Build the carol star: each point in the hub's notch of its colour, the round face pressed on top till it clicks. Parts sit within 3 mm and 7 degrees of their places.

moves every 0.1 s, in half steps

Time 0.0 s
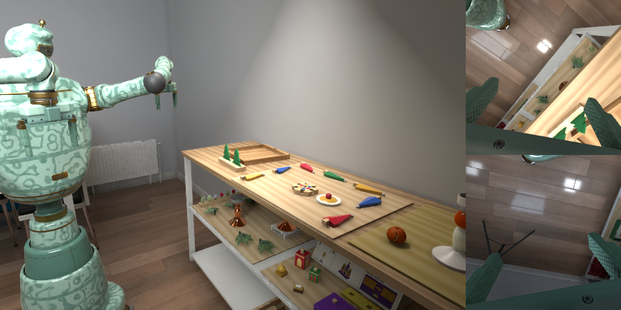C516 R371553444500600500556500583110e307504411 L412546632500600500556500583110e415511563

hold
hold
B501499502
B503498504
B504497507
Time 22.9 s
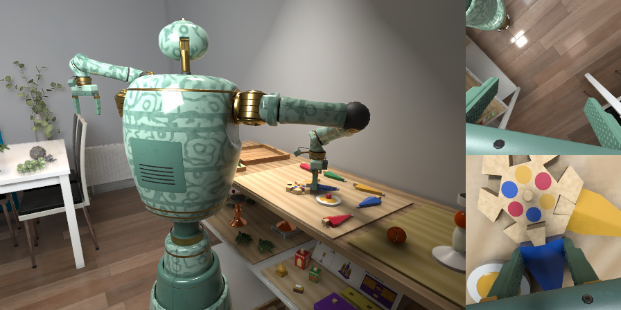C516 R587621533500600500530500595049e592534469 L332546580500600500406500534110e398511600

R500510500
R500512500
R500512500
R498510498
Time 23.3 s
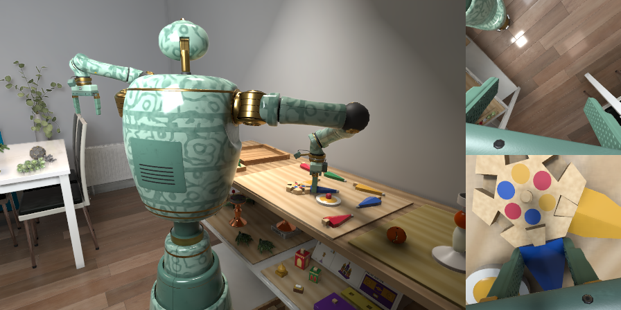C516 R587624533500600500531500595049e592535470 L332546580500600500406500534110e398511600

R500508498
R500506500
R500502500500500500510
R500500498500500500508
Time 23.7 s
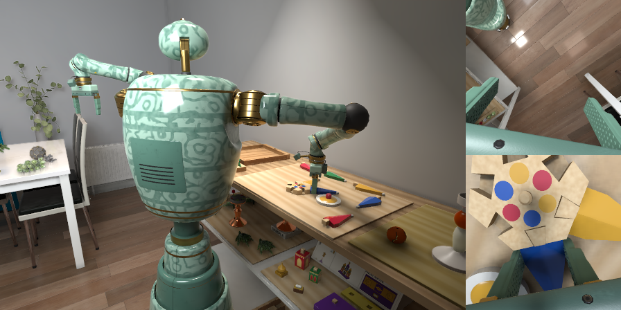C516 R587625533500600500531500595058e592535470 L332546580500600500406500534110e398511600

hold
hold
hold
hold
R498486500
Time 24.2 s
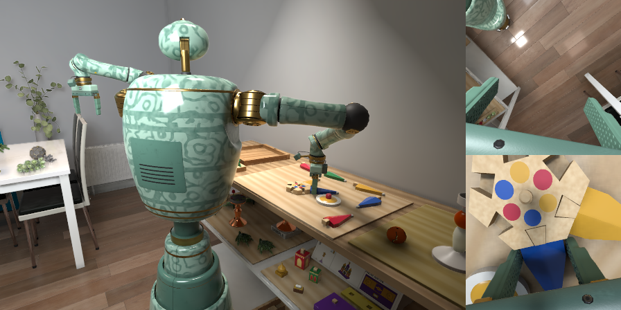C516 R587625533500600500531500595057e592535470 L332546580500600500406500534110e398511600

R498470500
R500454498500498500500
R500446492500496500511
R497454467500490502500
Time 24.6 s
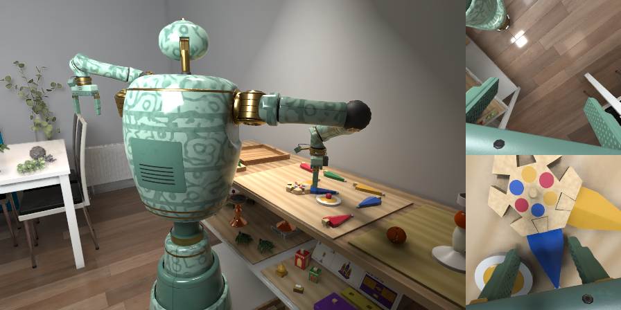C516 R587615532500600500528500596068e592533466 L332546580500600500406500534110e398511600

R496468440501480506500
R493484407502470511500e470478408
R492494382502462513500e455478391
R490500369501458515500
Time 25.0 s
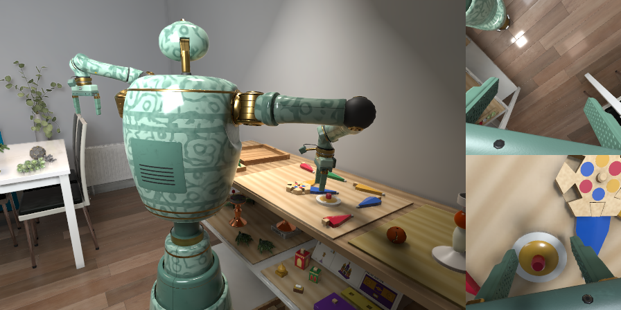C516 R586612514494600500509500600068e585528448 L332546580500600500406500534110e398511600

R489500365499458514500
R489504363497458514500e437462418
R491504365497456514500e440464435
R491510374495458513500e449464451
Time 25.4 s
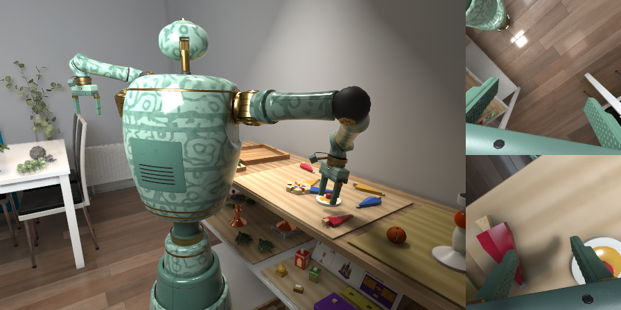C516 R584613482483598495474500596068e572520429 L332546580500600500406500534110e398511600

R493514384493464513500e463468470
R495514415496474509500e477478483
R497510446497484505500e487488491
R499506475498492502500
